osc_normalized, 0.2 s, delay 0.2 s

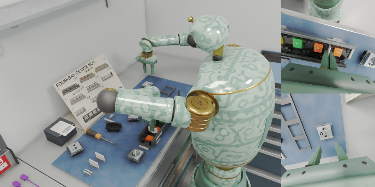R 600 -315 117, 0 -1 -100, 100 -2 0, 44. L 350 97 61, -1 0 -100, 1 100 0, 2. Base. Camera -121 884 904, 46 -69 -56, -86 -51 -8

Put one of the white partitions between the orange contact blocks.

[0.000, 0.000, 0.000, 0.000, 0.000, 0.000, 0.20, 0.003, -0.001, -0.035, 0.000, 0.000, 0.000, 1.00, 0.000, 0.000, 0.000]
